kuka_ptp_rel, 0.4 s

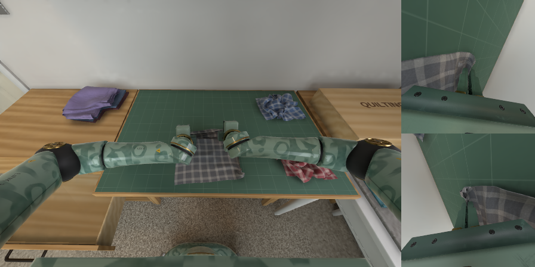R joints 68 31 -94 103 29 -82 23, 573 -107 822, 79 4 -62, -62 -3 -79, 2. L joints 65 23 -92 101 32 -96 32, 554 65 820, 79 3 -61, 61 3 79, 4. Torso joints 294. Base. Head 0 52. Camera 159 0 1323, 62 0 -78, 0 -100 0

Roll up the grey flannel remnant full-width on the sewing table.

R: PTP_REL {A1 -0.38, A2 0.41, A3 0.09, A4 1.03, A5 -0.48, A6 -0.61, A7 0.58}
R: GRIP(3.8)
L: PTP_REL {A1 -0.15, A2 0.06, A3 0.06, A4 0.45, A5 0.08, A6 -0.52, A7 0.22}
L: GRIP(4.7)
